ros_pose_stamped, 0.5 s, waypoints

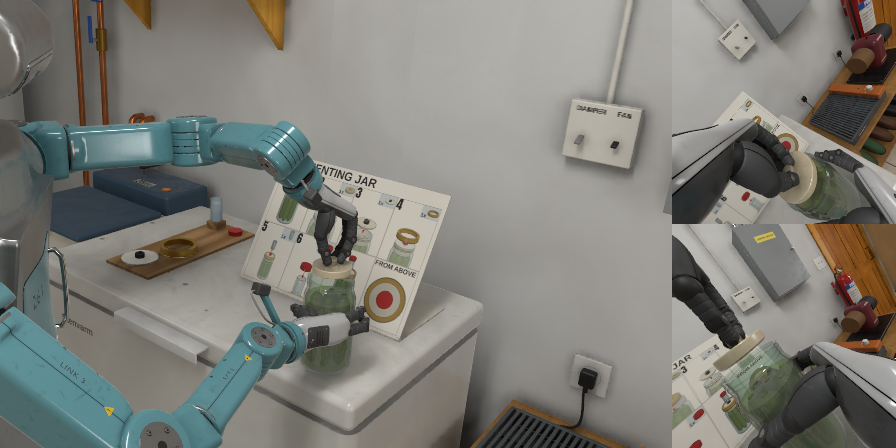R 586 97 105, 25 95 -20, 97 -26 0, 96, tips 15 -12 123, 21 105 124, 4 106 125. L 586 95 209, 0 0 -100, -90 -44 0, 9, tips 16 -36 124, 21 -59 125, 4 -60 125. Base. Camera 318 -948 667, 23 91 -35, 97 -23 7
right_pose: {position: {x: 0.5860, y: 0.0966, z: 0.1049}, orientation: {x: -0.613, y: -0.472, z: -0.502, w: 0.387}}
right_gripper: {position: 0.0960}
right_thumb: {thumb_x: 0.0151, thumb_y: -0.0120, thumb_z: 0.1231}
right_index: {index_x: 0.0211, index_y: 0.1055, index_z: 0.1239}
right_middle: {middle_x: 0.0041, middle_y: 0.1063, middle_z: 0.1253}
left_pose: {position: {x: 0.5862, y: 0.0952, z: 0.2091}, orientation: {x: -0.849, y: 0.529, z: 0.000, w: 0.001}}
left_gripper: {position: 0.0085}
left_thumb: {thumb_x: 0.0155, thumb_y: -0.0359, thumb_z: 0.1243}
left_index: {index_x: 0.0215, index_y: -0.0593, index_z: 0.1249}
left_middle: {middle_x: 0.0037, middle_y: -0.0596, middle_z: 0.1254}
base: {forward: 0.0000, left: 0.0000, turn_left: 0.000}

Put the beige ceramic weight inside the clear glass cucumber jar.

right_pose: {position: {x: 0.5859, y: 0.0970, z: 0.1051}, orientation: {x: -0.613, y: -0.472, z: -0.502, w: 0.387}}
right_thumb: {thumb_x: 0.0150, thumb_y: -0.0120, thumb_z: 0.1231}
right_index: {index_x: 0.0212, index_y: 0.1056, index_z: 0.1243}
left_pose: {position: {x: 0.5864, y: 0.0959, z: 0.1746}, orientation: {x: -0.849, y: 0.529, z: 0.000, w: 0.001}}
left_gripper: {position: 0.0000}
left_thumb: {thumb_x: 0.0165, thumb_y: -0.0510, thumb_z: 0.1191}
left_index: {index_x: 0.0209, index_y: -0.0511, index_z: 0.1219}
left_middle: {middle_x: 0.0046, middle_y: -0.0528, middle_z: 0.1228}
